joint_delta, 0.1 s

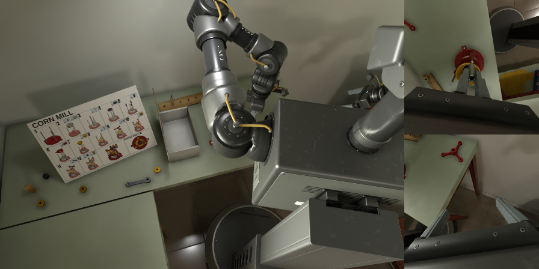R joints 71 50 -100 89 -30 4 -115, 586 -261 136, 31 54 -79, 87 -50 0, 108. L joints 101 22 -114 135 -69 -7 -76, 368 170 242, 1 0 -100, -100 9 -1, 15. Torso joints 872. Base. Camera -270 298 1128, 49 6 -87, 15 -99 2

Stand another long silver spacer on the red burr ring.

L484500493493501483492492 B500500500
